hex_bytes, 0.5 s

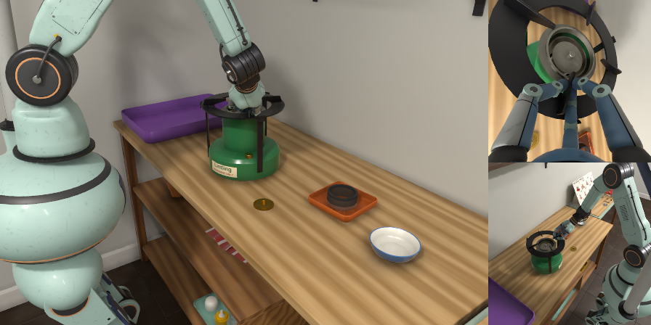R 6 369 1099, 3 68 73, 99 -11 6, 0, tips 0 -11 146, 9 3 147, 0 3 144. Base. Camera 593, -1 44 90, 100 1 0

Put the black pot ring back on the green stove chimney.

800805806800800800FFF8006938EC9D08EF9A46AA8EE95B800800800
